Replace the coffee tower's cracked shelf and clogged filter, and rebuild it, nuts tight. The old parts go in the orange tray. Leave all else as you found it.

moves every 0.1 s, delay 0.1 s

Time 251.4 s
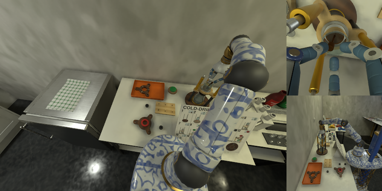C553 R616630375499600500410499543022t500481647i517510647m483509646e575556305 E508553

hold
R500497500
R500494500
R500489500
R500487499
R500489500
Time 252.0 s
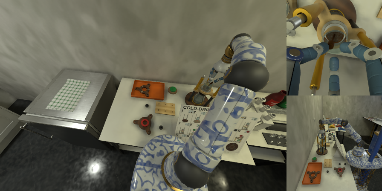C553 R616627375499600500410499543022t500481647i517510647m483509646e575556305 E508553

R500492500
R500495500
hold
hold
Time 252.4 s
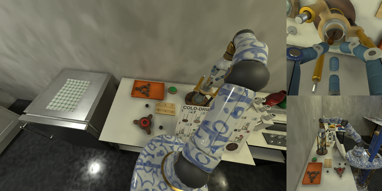C553 R616624375500600500410499543022t500481647i517510647m483509646e575555305 E508553

hold
R504503499500500499500
R507505499
R506509499
R502512500
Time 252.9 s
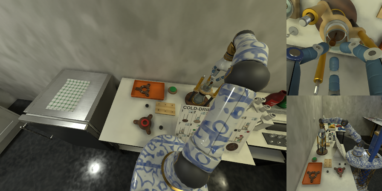C553 R618625375500600500410500543022t500481647i517510647m483509646e575556305 E508553

R500514500
R499513500
R500512500
R500510500
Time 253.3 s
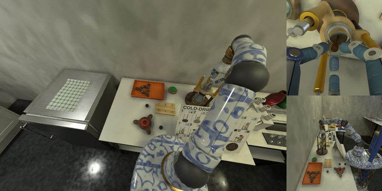C553 R618630375500600500410500543022t500481647i517510647m483509646e576556305 E508553

R500506500
R500502500
hold
Rt500505500i496498500m504498500
hold
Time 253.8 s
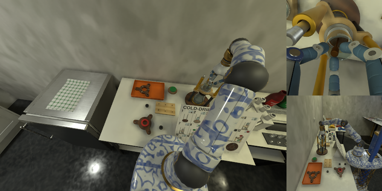C553 R618633375500600500410500543022t500481647i517510647m483509646e576557306 E508553

Rt500505500i496498500m504498500
Rt500505500i496497500m504498500
Rt500505500i496497500m504498500
Rt500501500i498499500m504498500
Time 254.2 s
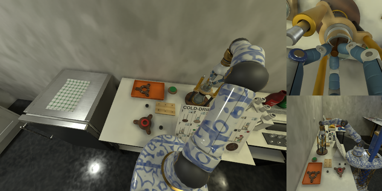C553 R618633375500600500410500543013t500487647i513508647m487507647e576557306 E508553

Rt500504498i495497497m505497497
Rt500512493i485491490m514491490
Rt500519488i476486483m522487483
Rt500515491i481489487m518490488
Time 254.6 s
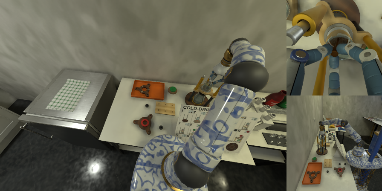C553 R618633375500600500410500543008t500488646i511506646m490506646e576557306 E508553

Ri482489488m517491489
hold
hold
R498499500500500498500
R497498499501500496500
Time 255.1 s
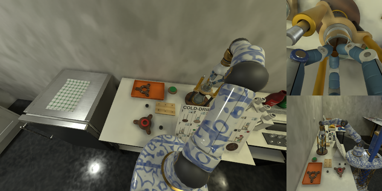C553 R618633375501600500410500543008t500489646i511506646m490506646e576557306 E508553

R498497497504500499500
R502496495507500503500
R505496499501500508500
R505497504494500509500t500515492i480488487m518490488
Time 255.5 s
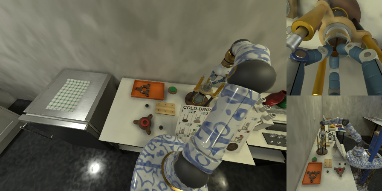C553 R618632374501600506410499543008t500489646i511506646m490506646e575553302 E508553

R501498508490500502500t500517491i478487485m520488486
R495498507490499493500t500519489i476486482m523487484
R490497501498499489500t500520488i475485481m524487482
R491498496506500490500
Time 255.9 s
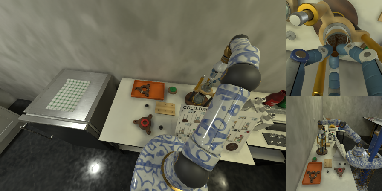C553 R618631376499600494410501543007t500489646i511506646m490506646e577561310 E508553

R498497491511500498500
R504497492510500507500
R508497499502500511500
R506497505493500510500
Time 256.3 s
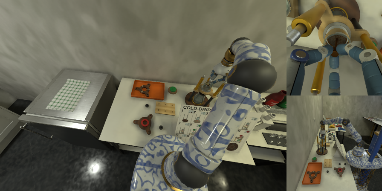C553 R617630374502600506410500543007t500489646i511506646m490506645e574552302 E508553

R500497509489500502500
R494497507491500493500
R491497501499500489500
R492497495506499490500
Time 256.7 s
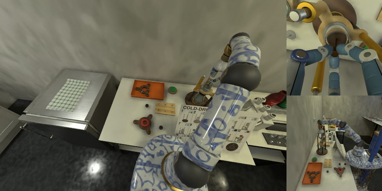C553 R617629376501600494410503543007t500489646i511506646m490506645e577561309 E508553

R498497491510499499500
R503497493510500506500
R506497499502500508500
R504497504494500506500
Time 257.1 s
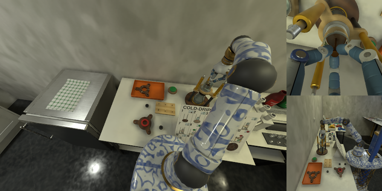C553 R617628374501600506410498543007t500489646i511506646m490506645e573552302 E508553

R500498505494500502500
R497498502498500498500
R496497499500500497500
hold
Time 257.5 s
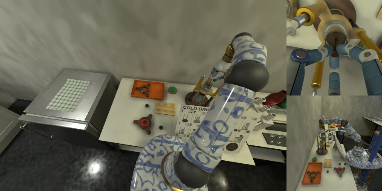C553 R617627376500600500410500543007t500490646i511506646m490506645e576556306 E508553

hold
hold
hold
R498499500500500498500
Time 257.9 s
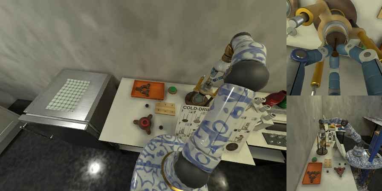C553 R616627375501600500410500543007t500490646i511506646m490506645e575555305 E508553

R498498499501500497500
R499497497505500499500
R502497495507500503500
R505496499501500508500
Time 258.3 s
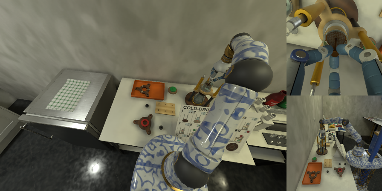C553 R616626375502600504410500543007t500490646i511506646m490506645e573553303 E508553

R506496504493500509500
R502498508490500502500
R496498506491500493500
R491497500498500489500
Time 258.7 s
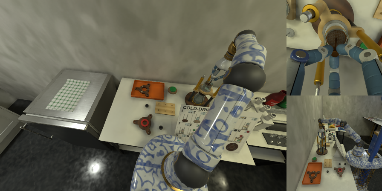C553 R617625376497600496410499543007t500490646i511506646m490506645e577559307 E508553

R492498496506499491500
R499497491510499499500
R504496492510500507500
R508497499502500510500
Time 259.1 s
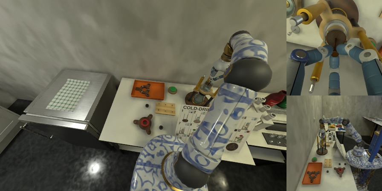C553 R616624375504600504410502543007t500490646i511506646m490506645e572552303 E508553

R507497505494500509500
R501498508490500502500
R496497507490500494500
R492497501498500490500
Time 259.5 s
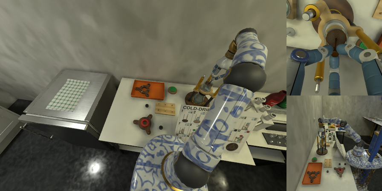C553 R617623376497600496410499543007t500490646i511506646m490506645e577559307 E508553

R492498496506500491500
R498497491511500498500
R504496492510499506500
R509497499502499511500
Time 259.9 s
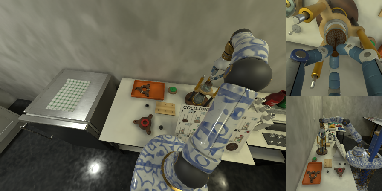C553 R616622375504600504410502543007t500490646i511506646m490506645e572552303 E508553

R508497505494500510500
R501498508489500502500
R495497506490500493500t501519489i475484480m524487483
R491497501498500489500
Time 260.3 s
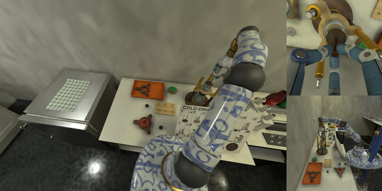C553 R617621376495600497410496543007t500490646i511506646m490506645e577560307 E508553

R492497495507500491500
R499496491511500498500
R504496493510500506500
R507498500502499508500
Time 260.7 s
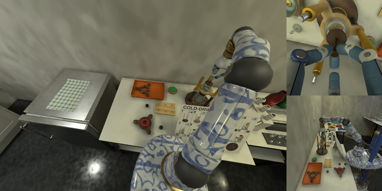C553 R616620375506600502410504543007t500489646i511506646m490506645e572552303 E508553

R505498504494499506500
R500498504494500502500
R497498501497500498500t501517490i477485483m522489485
R497497499500500497500t501516492i478486485m520490487
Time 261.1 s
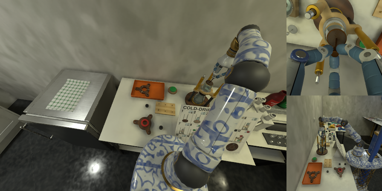C553 R617619375498600500410498543007t500489646i511506646m490506645e576556305 E508553

R499499500t501513493i481488487m517491489
Rt501513493m517491490
hold
R500498500t501514493
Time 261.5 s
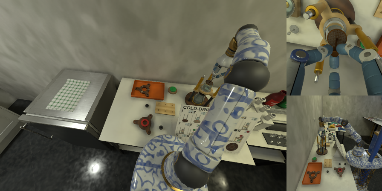C553 R616619375500600500410500543008t500489646i511506646m490506646e575555305 E508553

R500493500
R500486500
R499473499
R497461499
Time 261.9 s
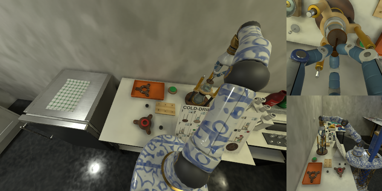C553 R616615375500600500410500543008t500489646i511506646m490506646e575555305 E508553

R491455497t501515492i480487486m518490488
R485455495t501517490i477486484m521489486
R478463493t501519489i475485481m523488484
R471473493499500500500t501520488i474484480m524487482
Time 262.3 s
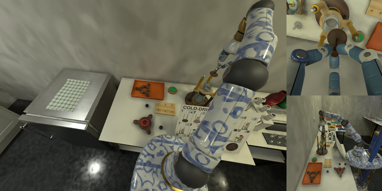C553 R612596374500600501410500543007t500489646i511506646m490506646e573555305 E508553

R464486493t501519488
R458497495t501519488
R453509497t501514492i480488486m517491489
R450518500t501515492i479487485m519490488
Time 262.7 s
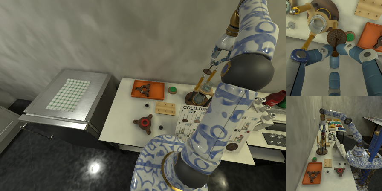C553 R596592372501600500410501543007t500490646i511506646m490506646e565547299 E508553

R451525504t501517490i476485482m521488485
R454530507t501519489i474484480m524487483
R457534510t501519489
R460536513t501519489
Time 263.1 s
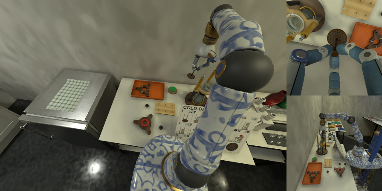C553 R578602373501600500410501543007t500489646i511506646m490506646e556541294 E508553

R462538515t501519489
R464539517
R466540518
R469540520e488514522
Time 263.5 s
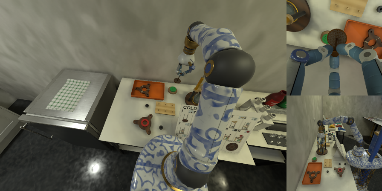C553 R562618379501600499410501543007t500489646i511506646m490506646e552544299 E508553

R471542521
R471543523
R474543524
R476544524
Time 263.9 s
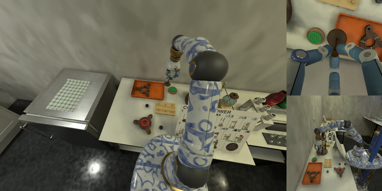C553 R547638389501600499410501543007t500489646i511506646m490506646e547551310 E508553

R479545524
R481545524
R485544521
R490540517
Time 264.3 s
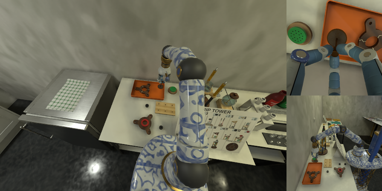C553 R538657399501600499409501542007t500489646i511506646m490506646e543564322 E508553

R495529511
R498518505
R500508501t501517490i477486483m521489486
R500503500t501513493i481488487m516491490
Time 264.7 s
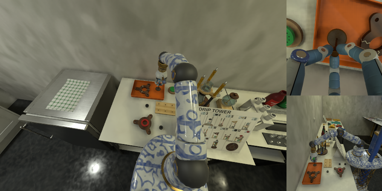C553 R536669403501600499409501542007t500489646i511506646m490506646e542574328 E508553

Rt501513493
Rt501513493
R501499500t501513493
R503500499t501513493
R504502499501500501500t501514493
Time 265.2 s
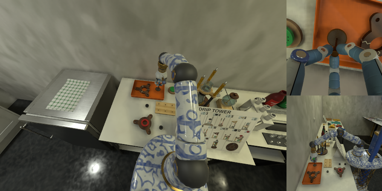C553 R536669403501600500409501542007t500489646i511506646m490506646e542574328 E508553

R503504499t501514493
R501504500t501514493
R499505500t501514493
R499504500t501514492
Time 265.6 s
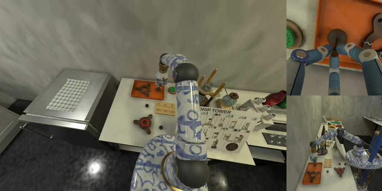C553 R537670403500600501409499542007t500489646i511506646m490506646e543574328 E508553

R500504499t501514492
R500505500t501514492
R500506500t501514493
R500505500t501514493
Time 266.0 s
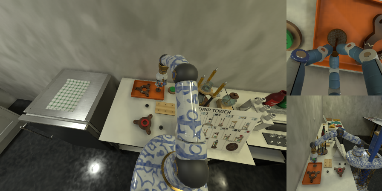C553 R537672403500600501409499542007t500489646i511506646m490506646e543575328 E508553

R500505500t501514493
R500506500t501514492
R500506500t501514492
R500505500t501514492
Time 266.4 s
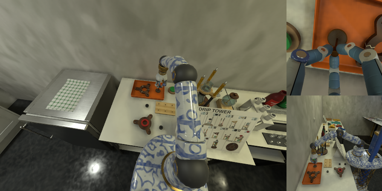C553 R537675403500600501409499542007t500489646i511506646m490506646e543576329 E508553

R501504500t501514493
R500504500t501514493
Rt501515492i479488486m518491489
R500500500t501516490i477486483m520489486
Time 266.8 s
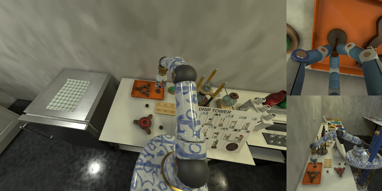C553 R537676403500600501409499542007t500489646i511506646m490506646e543577330 E508553

R501499500t501517489i476485482m521488485
Rt501517490
Rt501517490
Rt501517490
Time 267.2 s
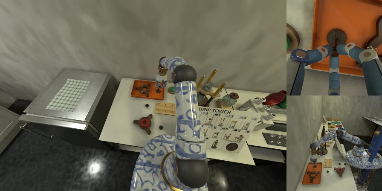C553 R537676403500600501409499542007t500489646i511506646m490506646e543577329 E508553

Rt501517490
R500500499t501512494i482489489m515492491
R500500499499500500500t500504498i495497497m505497497
R500499500499499500500t500499500i501500500m499500500
R500500500t500499500i501501500m499501500
Rt500498500i501501500m499501500
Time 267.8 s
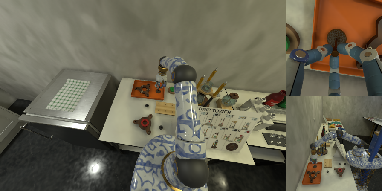C553 R537676403500600500409500542010t500488646i512507647m489506646e543577330 E508553

Rt500498499i501501499m498501499
Rt500493500i505503500m495503500
Rt500493500i505503500m494503500
hold
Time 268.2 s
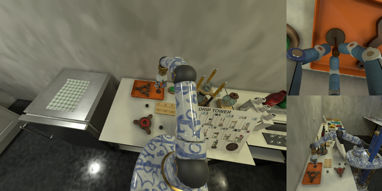C553 R537676403500600500409500542015t500485646i514508646m487508646e543577330 E508553

R500498500i502501500
R500494500
R500489500
R500483500
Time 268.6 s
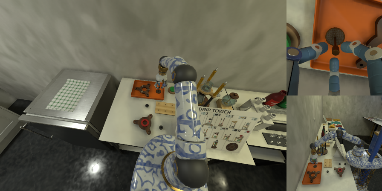C553 R537675403500600500409500542025t500480646i518511647m482510646e543577329 E508553

R500476500
R500467500
R500459500
R500455499
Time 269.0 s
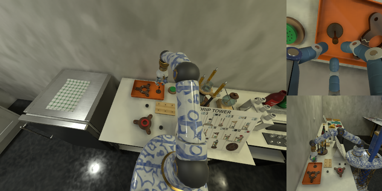C553 R537663403500600500409500542026t500480646i518511647m482510646e543572327 E508553

R500452499
R500451500
R500453500
R500458500
